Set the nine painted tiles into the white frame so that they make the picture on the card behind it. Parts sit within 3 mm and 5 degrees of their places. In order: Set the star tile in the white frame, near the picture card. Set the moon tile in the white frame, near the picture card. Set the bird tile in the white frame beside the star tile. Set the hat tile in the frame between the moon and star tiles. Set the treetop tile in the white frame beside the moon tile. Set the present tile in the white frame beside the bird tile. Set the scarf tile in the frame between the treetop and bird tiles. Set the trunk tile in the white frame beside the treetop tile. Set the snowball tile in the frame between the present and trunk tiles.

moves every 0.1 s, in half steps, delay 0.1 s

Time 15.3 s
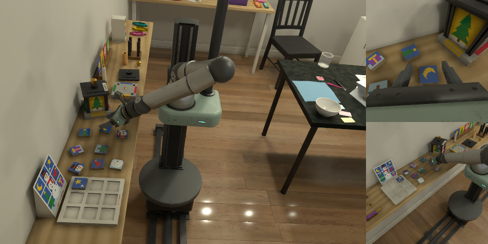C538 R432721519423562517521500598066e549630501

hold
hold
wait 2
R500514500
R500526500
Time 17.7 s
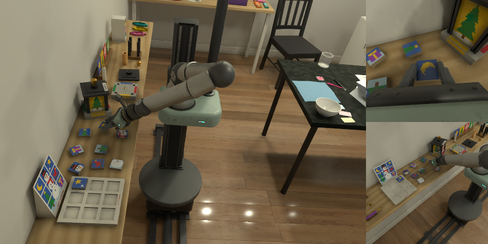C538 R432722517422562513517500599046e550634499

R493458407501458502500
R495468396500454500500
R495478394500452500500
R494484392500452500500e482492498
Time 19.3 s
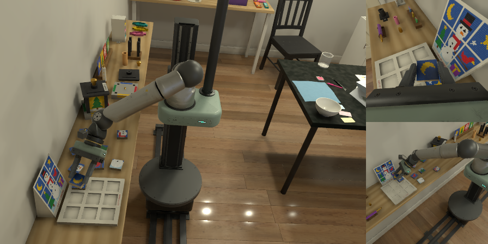C538 R427713421481562424403500525046e516636491

R496522415498462501500
R495524432500470500500
R495526451499478498500
R498524469499486498500
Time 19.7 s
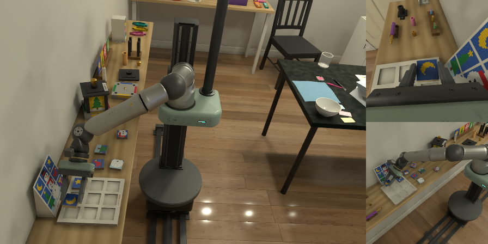C538 R427717407498562422400500502046e505645488

R497520486500494500500
R499510496
hold
hold
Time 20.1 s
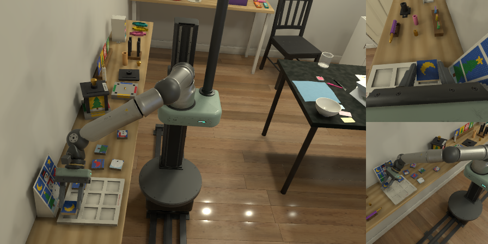C538 R426721404502562421400500498046e501650487

R500510500
R502520499
R500520500
R501516502
R500512500
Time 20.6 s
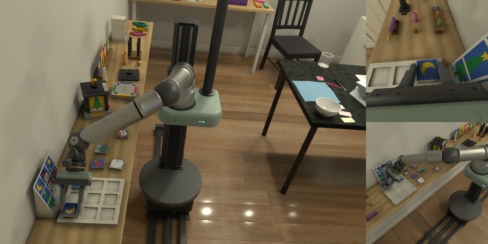C538 R426724404502562421400500498046e500652486

R500510500
R500508500
R500508500
R500506500
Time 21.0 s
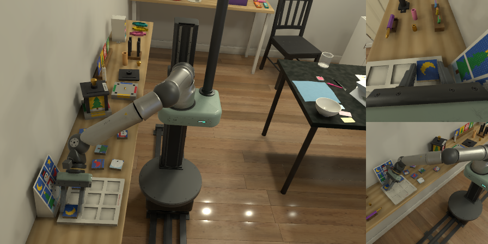C538 R427727404502562421400500498046e500653486

hold
hold
R500504500500500500510
R500504500500500500505
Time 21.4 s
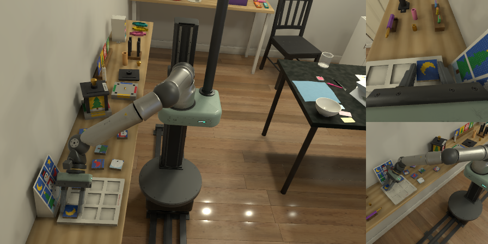C538 R427727404501561421400500498046e500653486

hold
hold
R500494500
R500482500
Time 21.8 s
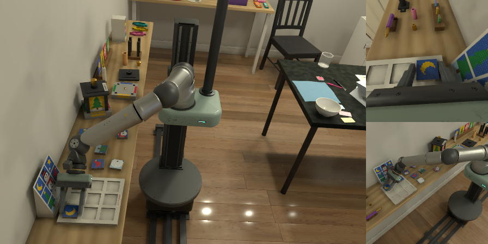C538 R426727404501561421400500498051e500653486

R501466510500500500515
R504450524500498500500
R509448550500496500500
R516460581497494499500e522446520
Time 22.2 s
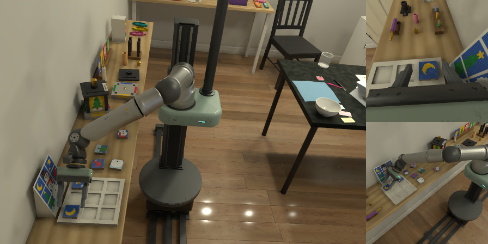C538 R427720407502561421400500497066e501648487

R519474603497494499500e521448522
R520484612497494499500e514452523
R521496614497492499500
R521504614497492499500
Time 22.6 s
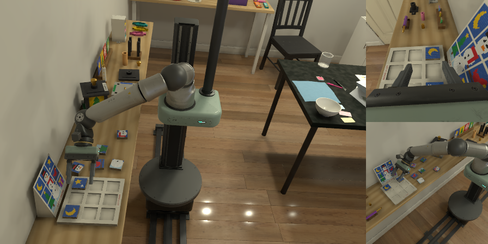C538 R431713431506559420400500493066e506634493

R519512610498492501500
R519516602498492501500
R515522586497494499500e482498504
R510524566499496498500
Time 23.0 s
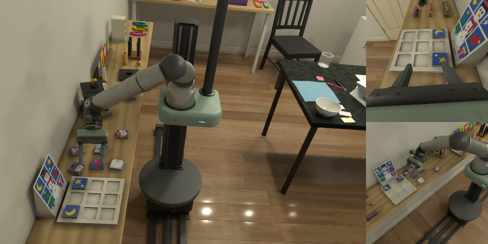C538 R435716454510558419401500488066e503630496

R509524544500496500500
R504522524
R501516510
hold
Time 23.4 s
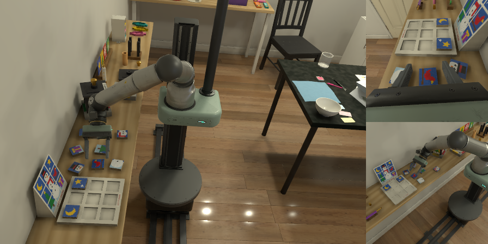C538 R437720462511557419401500486066e501632496

hold
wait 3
R499500498
hold
hold
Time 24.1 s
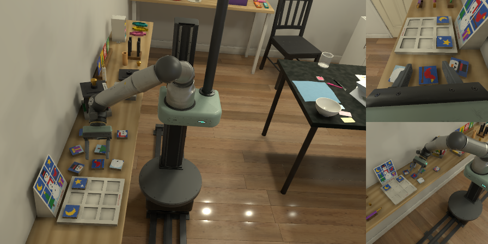C538 R437721462512557419401500486066e500632496

hold
R500512500
R500526500
R500530500
R501528502
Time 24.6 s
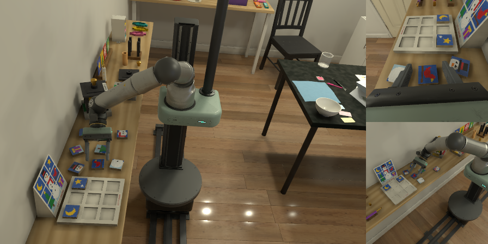C538 R437725462512557419401500486066e499635494

R500522500
R500516500
hold
hold
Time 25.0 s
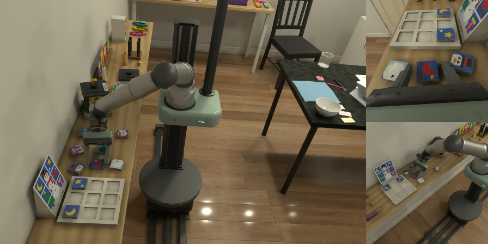C538 R437729462512557419401500486066e497637493

R500500500500500500469
hold
hold
hold
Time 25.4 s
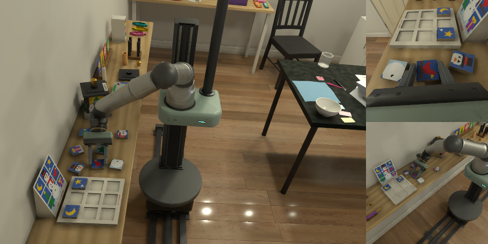C538 R437729462512557419401500486046e497637493

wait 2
R500486500
R501470496
R505452477500502500500
R507442449500506500500e546464511
